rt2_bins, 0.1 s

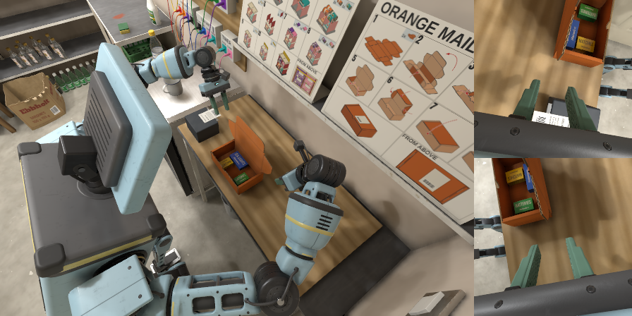R 594 -187 1044, -4 50 -87, 100 -1 -5, 38. L 590 204 1045, -3 -50 -87, -100 -2 4, 38. Base. Camera 262 -414 1713, 30 47 -83, 83 -55 -1

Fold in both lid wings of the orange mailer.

0 127 141 124 127 127 127 190 128 115 123 128 128 128 189 128 128 128
